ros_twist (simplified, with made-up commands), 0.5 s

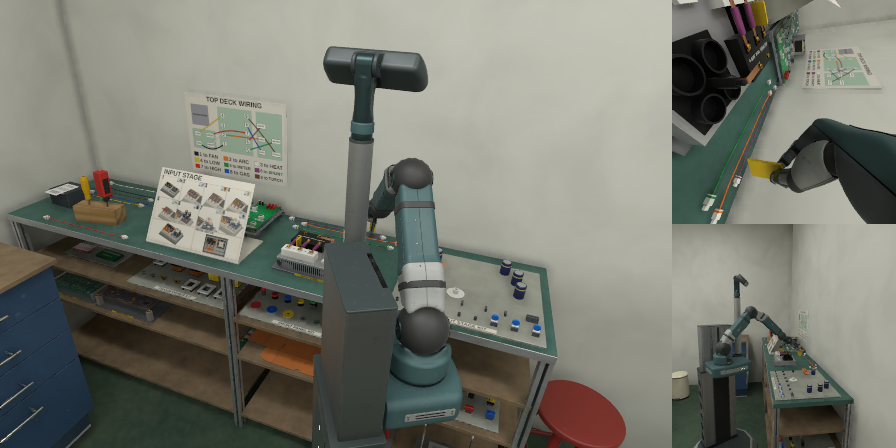R 140 693 159, 54 48 -69, -59 80 9, 0, tips 15 40 125, 16 54 126, 7 44 65. Base. Camera -281 -678 867, 18 87 -45, 98 -18 4

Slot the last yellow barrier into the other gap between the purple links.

twist: {linear: {x: -0.003, y: 0.001, z: 0.002}, angular: {x: 0.00, y: 0.00, z: 0.00}}
gripper: {position: 0.001}
thumb: {thumb_x: 0.000, thumb_y: 0.000, thumb_z: 0.000}
index: {index_x: 0.000, index_y: 0.000, index_z: 0.000}
middle: {middle_x: 0.000, middle_y: 0.000, middle_z: 0.000}
cmd_vel: {linear: {x: 0.001, y: 0.000}, angular: {z: 0.319}}
